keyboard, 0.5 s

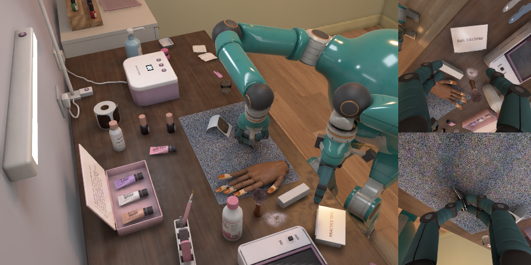R 117 795 846, -4 94 33, -99 -8 12, 3, tips 0 -10 144, 12 10 145, -12 10 145. L 256 692 571, -10 99 -8, -42 -12 -90, 81, tips 0 50 146, 12 -48 147, -12 -48 147. Camera 818, -4 67 74, 100 5 0

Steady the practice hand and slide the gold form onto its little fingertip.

R> z9 thumb 0 -4 1 index 0 3 1 middle 0 3 0
